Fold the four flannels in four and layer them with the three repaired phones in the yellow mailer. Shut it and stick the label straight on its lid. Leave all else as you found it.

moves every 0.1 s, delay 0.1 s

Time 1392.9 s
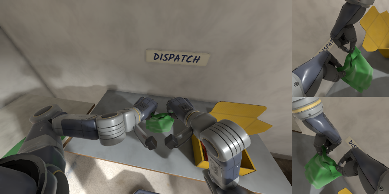C543 R528589320495589545466456583000t516542624i516556625m507545563r490543556l478542551e571624267 L509593323519589542442545432000t517467625i517451625m507456566r490458559l479459553e412582306 E510542

B475434500
B475435499
B476436499
B477437500
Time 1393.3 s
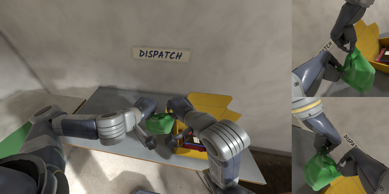C542 R528589320495589545466456583000t516542624i516556625m507545563r490543556l478542551e571624267 L508593323519589542442545432000t517467625i517451625m507456566r490458559l479459553e411583306 E510542

B477440500
B478443500
B480447500
B482452500
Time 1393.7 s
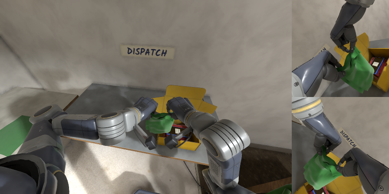C542 R528589320495589545466456583000t516542624i516556625m507545563r490543556l478542551e570624267 L508593323519589542442545432000t517467625i517451625m507456566r490458559l479459553e411583306 E510542

B484457499
B486463499
B488469500
B490475500
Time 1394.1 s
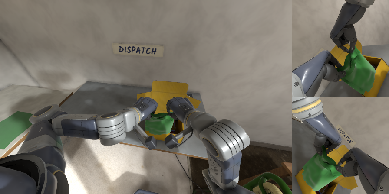C542 R528589320495589545467456583000t516542624i516556625m507545563r490543556l478542551e570624268 L508593323518589542442545432000t517467625i517451625m507456566r490458559l479459553e411583306 E510542

L497500499500500500500 B493481500
B496488500
L498500500
hold
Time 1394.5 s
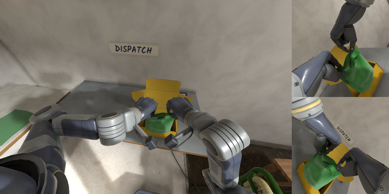C542 R528589321495589545467456583000t516542624i516556625m507545563r490543556l478542551e570624268 L508593324518589542442545432000t517467625i517451625m507456566r490458559l479459553e411583307 E510542

hold
hold
hold
hold
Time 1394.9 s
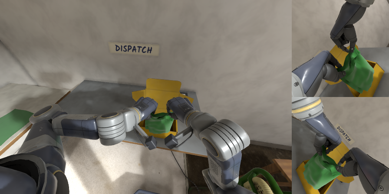C543 R528589320495589545466456583000t516542624i516556625m507545563r490543556l478542551e572624267 L509593323519589542442545431000t517467625i517451625m507456566r490458559l479459553e412582306 E510542

hold
hold
hold
hold
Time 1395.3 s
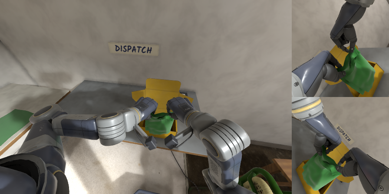C542 R528589320495589545466456583000t516542624i516556625m507545563r490543556l478542551e571624267 L508593323518589542442545432000t517467625i517451625m507456566r490458559l479459553e412582306 E510542

hold
hold
hold
hold
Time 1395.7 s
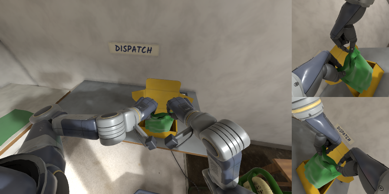C542 R528589320495589545466456583000t516542624i516556625m507545563r490543556l478542551e571624267 L508593323518589542442545431000t517467625i517451625m507456566r490458559l479459553e412582306 E510542

hold
hold
hold
hold
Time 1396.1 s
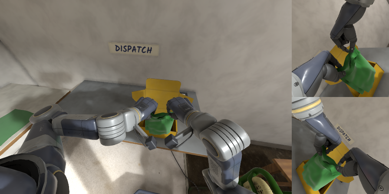C543 R528589320495589545466456583000t516542624i516556625m507545563r490543556l478542551e571624267 L508593323518589542442545431000t517467625i517451625m507456566r490458559l479459553e412582306 E510542

hold
R501498500 L501498500
R501497502 L501497502
R502496505 L501496505
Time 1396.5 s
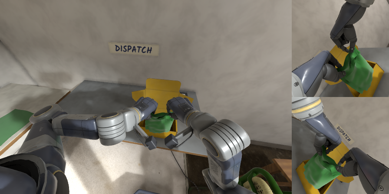C542 R528588321495589545466456583000t516542624i516556625m507545563r490543556l478542551e571624268 L509593324518589542442545432000t517467625i517451625m507456566r490458559l479459553e412582306 E510542

R502495507501500500500 L501495507
R503495508 L502495508501500500500
R503495509 L502495509
R504496510501500500500 L502496510
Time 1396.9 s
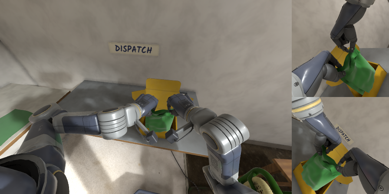C543 R529587324495589546466456583000t516542624i516556625m507545563r490543556l478542551e572623269 L509591327518589543442545432000t517467625i517451625m507456566r490458559l479459553e412581306 E510542

R504497512 L502497511501500499500
R503499513 L503499513
R503501515 L503502514500500500500e498499499
R504504516 L503505516e498499499
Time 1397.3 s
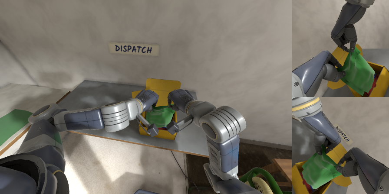C543 R530586330495589546466455583000t516542624i516556625m507545563r490543556l478542551e573621271 L510590333519588543443546432000t517467625i517451625m507456566r490458559l479459553e411581306 E510542

R503506516500499500500 L503507517499500500500
R502509513 L503508514t499489497
R502510509499500500500 L502510509
R502511504 L501511503500500500500
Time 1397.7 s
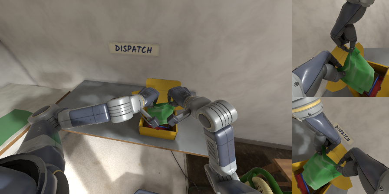C543 R531589337495589546466455583000t516542624i516556625m507545563r490543556l478542551e573622269 L511593340519589542443545431000t517467625i517451625m507456566r490458559l479459553e411582306 E510542

R501512500 L500512499499500500500
R500515498499500500500 L500515498
R500516497 L500517498499500500500
R500517497499500501500 L500518498e498506495
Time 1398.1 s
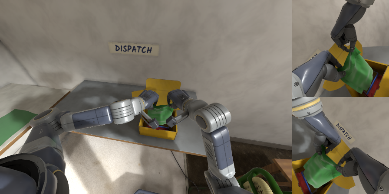C543 R531595338495590544466457584000t516542624i516556625m507545563r490543556l478542551e572625265 L512599341519589541443544431000t517467625i517451625m507456566r490458559l479459553e411586304 E510542

R500518497 L500518498499500501500e498507495
R500518498499500500500 L499517497e499510494
R500518498 L499518497499500500500e498511492
R500518498499500500500 L500518498498500500500
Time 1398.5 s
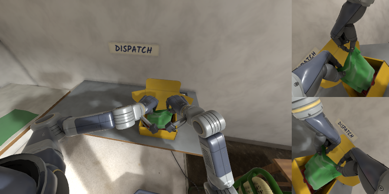C543 R531604337494590542466458584000t516542624i516556625m507545563r490543556l478542551e570631254 L511608340518590540442542430000t517467625i517451625m507456566r490458559l479459553e410592300 E510542

R500518498 L500518498
R500517499499500500500 L500517499
R501514500 L500514500499500500500
R502511505 L501511504500500500500
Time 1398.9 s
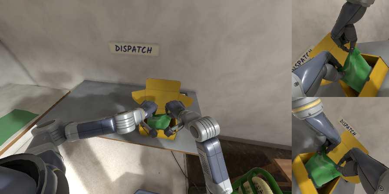C542 R531611337494591541466459585000t516542624i516556625m507545563r490543556l478542551e568633249 L511616340518591538442541429000t517467625i517451625m507456566r490458559l479459553e409595298 E510542

R502509510 L502508510
R503507514501500500500 L503507514501500500500
R503506516502500500500 L504507517501500500500e503498504
R503507515 L503507516502500500500e503498504
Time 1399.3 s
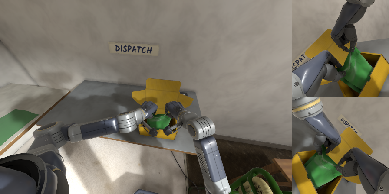C542 R532616341494591541466459585000t516542624i516556625m507545563r490543556l478542551e568633248 L512620344518591538442541429000t517467625i517451625m507456566r490458559l479459553e410597297 E510542

R503508513502500500500 L502507514
R503508512 L502508513501500499500
R503508512502500500500 L503508512502500499500
R502509512 L503509512
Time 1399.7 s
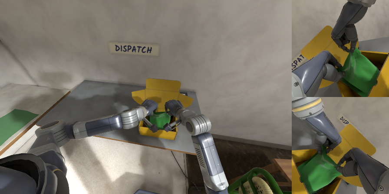C543 R533619348494590543466458584000t516542624i516556625m507545563r490543556l478542551e568633248 L513623351518590540443543430000t517467625i517451625m507456566r490458559l479459553e411597298 E510542

R502510511502501500500 L503509513502500500500
R502509511 L502509513
R502510510502500499500 L502510511502500500500
R502509509 L502509510
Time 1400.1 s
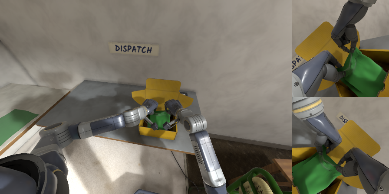C543 R534624355495589545466456583000t516542624i516556625m507545563r490543556l478542551e568633249 L514628358518589542443545431000t517467625i517451625m507456566r490458559l479459553e414600298 E510542

R502509508501500500500 L502509509
R502508508502500500500 L502508509501500499500
R501508507 L502507508
R501507505 L501506506501500500500e503500502
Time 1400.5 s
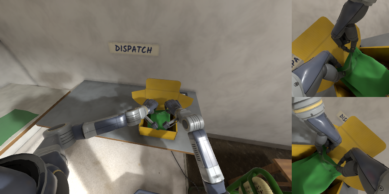C543 R535628359495588547466454582000t516542624i516556625m507545563r490543556l478542551e568633249 L515633363519588544443546432000t517467625i517451625m507456566r490458559l479459553e416602298 E510542

R501505504501500500500 L501505505502500500500e502500501
R501504503 L500504504e502501500
R500503502 L501503502e502502500
R500501501
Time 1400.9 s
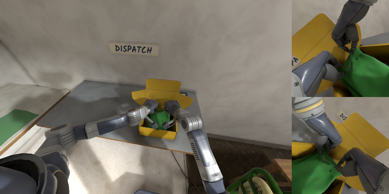C543 R535631361495588548466453582000t516542624i516556625m507545563r490543556l478542551e568633249 L515635365519587545443547433000t517467625i517451625m507456566r490458559l479459553e416602298 E510542

hold
hold
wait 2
R500497497 L499497497
R500494494 L499494494
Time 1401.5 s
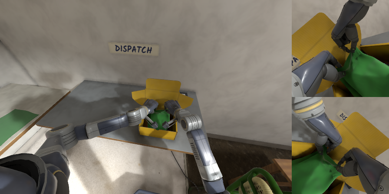C543 R535631361495588548466453582000t516542624i516556625m507545563r490543556l478542551e568633249 L516635365519587545443547433000t517467625i517451625m507456566r490458559l479459553e416602298 E510542

R499490491499500500500 L499490491499500500500
R498487489 L498487489
R498485488499500500500 L497486487499500500500
R498485487 L498486486498500501500
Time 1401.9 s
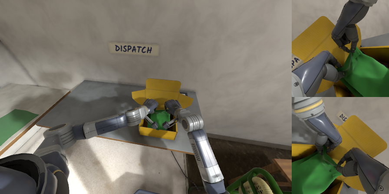C543 R535627358495588547466454582000t516542624i516556625m507545563r490543556l478542551e568633249 L515631362519588544443547432000t517467625i517451625m507456566r490458559l479459553e415601298 E510542

R498484487499500501500 L498485485
R498485486498500501500 L498485485499500500500
R498485486498500500500 L498485485499500500500e495491503
R498485486 L497486485498500501500
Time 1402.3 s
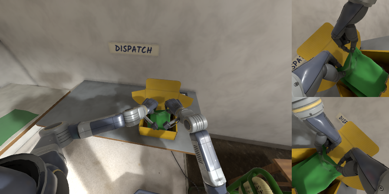C543 R534621353494589546466455583000t516542624i516556625m507545563r490543556l478542551e568633249 L514625356519589543443545431000t517467625i517451625m507456566r490458559l479459553e413599298 E510542

R498485485499500500500 L497486484
R498485485498500500500 L498485484499500500500
R498486485 L498486484499500500500
R498487485499500500500 L498488483
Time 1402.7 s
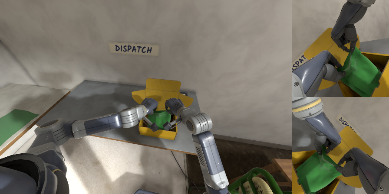C543 R533614347495590544466457584000t516542624i516556625m507545563r490543556l478542551e568632251 L513619350518590541443543430000t517467625i517451625m507456566r490458559l479459553e411595299 E510542

R498489483 L497489483498500500500
R497490482498500501500e504499501 L497490483
R497492483 L497492483499500501500
R498494484 L497494483499500501500e498495501
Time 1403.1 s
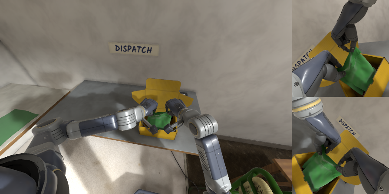C543 R532610340494591542467459585000t516542624i516556625m507545563r490543556l478542551e569632251 L512614343518590539443542429000t517467625i517451625m507456566r490458559l479459553e410594299 E510542

R498496486499499500500 L498496487
R499497490 L499498490
R500498495 L500499494
L500499498
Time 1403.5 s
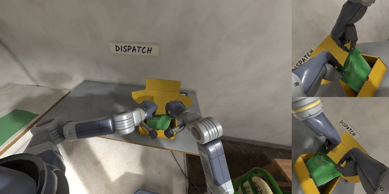C542 R531608334493591541466459585000t516542624i516556625m507545563r490543556l478542551e568632250 L511613337518591538443541429000t517467625i517451625m507456566r490458559l479459553e409594299 E510542

hold
hold
hold
hold
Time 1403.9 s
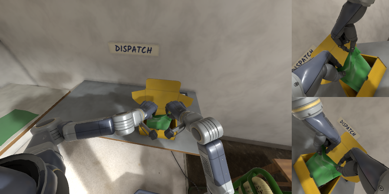C543 R531608334493591541466460585000t516542624i516556625m507545563r490543556l478542551e568632250 L511613337518591538442541429000t517467625i517451625m507456566r490458559l479459553e409594299 E510542

hold
hold
hold
hold
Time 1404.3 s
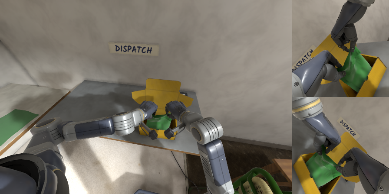C543 R531608334493591541466460585000t516542624i516556625m507545563r490543556l478542551e568632250 L511613337518591538442541429000t517467625i517451625m507456566r490458559l479459553e409594299 E510542

hold
hold
hold
hold
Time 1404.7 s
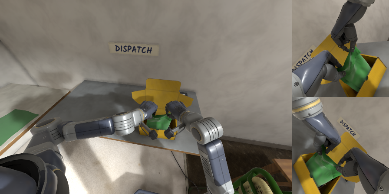C543 R531608334493591541466460585000t516542624i516556625m507545563r490543556l478542551e568632250 L511613337518591538442541429000t517467625i517451625m507456566r490458559l479459553e409594299 E510542

R500502498 L500503498
R500506497 L500506497
R500509497 L500509497
R500511497 L500511497
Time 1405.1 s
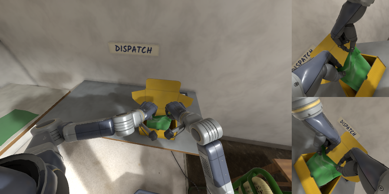C543 R531610333493591541466460585000t516542624i516556625m507545563r490543556l478542551e567633247 L511614336518591538442541429000t517467625i517451625m507456566r490458559l479459553e409595298 E510542

R500512497 L500512498
R500511498 L500511498
R500509499 L500508498
R501505501 L500505500
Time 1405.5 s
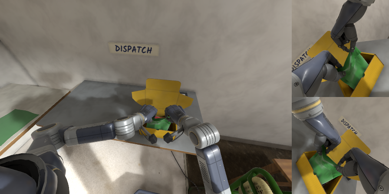C542 R530615333493591541466460585000t516542624i516556625m507545563r490543556l478542551e565635241 L511620336518591538442541429000t517467625i517451625m507456566r490458559l479459553e409598295 E510542

R502502506 L501503506
R503500511 L502501511e501494506
R503500515 L503500515
R503500516 L503499517
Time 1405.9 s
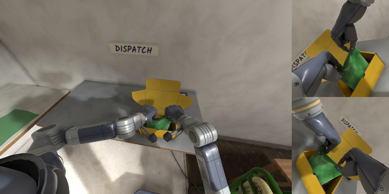C542 R531616336494591541466460585000t516542624i516556625m507545563r490543556l478542551e566634243 L511621339518591538442541429000t517467625i517451625m507456566r490458559l479459553e409598296 E510542

R503500515 L503500515
R503500513502500500500 L503501513501500500500
R502501513 L503501513502500499500
R503502513502501499500 L502502513502500499500
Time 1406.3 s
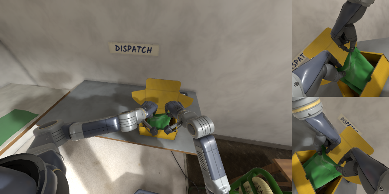C543 R532616343493591541466459585000t516542624i516556625m507545563r490543556l478542551e568633248 L512621346518591538442541429000t517467625i517451625m507456566r490458559l479459553e410596298 E510542

R503502512 L502502512502500500500
R502503512502500500500 L502503512502500500500
R502504512 L502504512502500500500e502498503
R503505511502500500500 L503505512
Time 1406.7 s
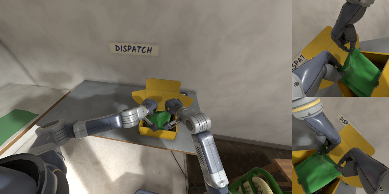C543 R533618349494590543466457584000t516542624i516556625m507545563r490543556l478542551e569632250 L513622352518590540443543430000t517467625i517451625m507456566r490458559l479459553e411596299 E510542

R503506510502500500500 L503506512502500500500
R502508510502500500500 L502507511502500499500
R502508509502500499500 L502508510502500499500
R502508508 L502508510
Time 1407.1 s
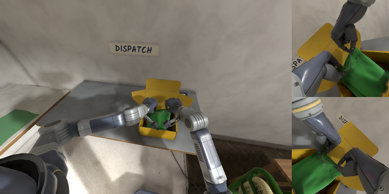C543 R534621355494589546466455583000t516542624i516556625m507545563r490543556l478542551e569632251 L514626358519588543443545431000t517467625i517451625m507456566r490458559l479459553e413598299 E510542

R502509508501500500500 L502508509501500500500
R501510508502500500500 L502509509
R501510507 L501510508501500500500
R501509505 L501509507
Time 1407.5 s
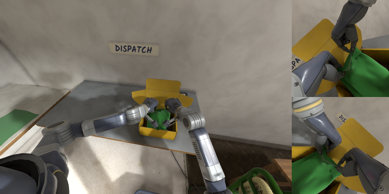C543 R535625359495588547466454582000t516542624i516556625m507545563r490543556l478542551e569632251 L515629362519588544443546432000t517467625i517451625m507456566r490458559l479459553e415599299 E510542

R501508504 L501508505501500500500
R501508503501500500500 L501507504
R501506503 L501506503
R501504501 L501504502
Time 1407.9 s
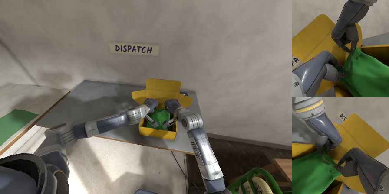C543 R535630361495588548466453581000t516542624i516556625m507545563r490543556l478542551e569632250 L515634366519588545443547432000t517467625i517451625m507456566r490458559l479459553e416602299 E510542

hold
R500500499 L500499499501500500500
hold
hold
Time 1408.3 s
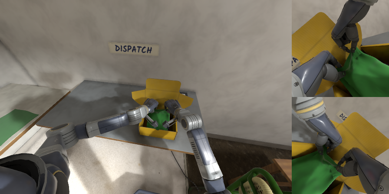C543 R535630362495587548466453581000t516542624i516556625m507545563r490543556l478542551e569632250 L516634366519587545443547433000t517467625i517451625m507456566r490458559l479459553e417602298 E510542

hold
R500500500 L500500499
R501501500 L500501500
R501502501 L500502501
R501504501499500500500 L501503500499500500500e501496504
